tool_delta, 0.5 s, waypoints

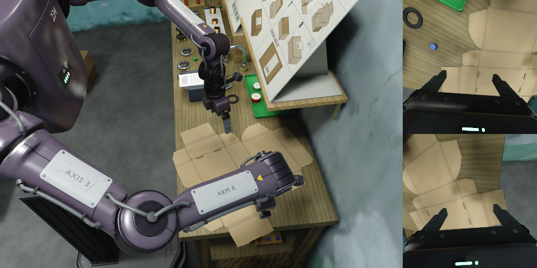R 103 820 431, 0 96 29, 16 29 -94, 110. L 5 805 725, 9 99 -5, 38 -8 -92, 110. Base. Camera 916, -6 77 63, 100 8 0

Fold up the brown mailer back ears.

R529487510478501471500 L500500500 B500500500
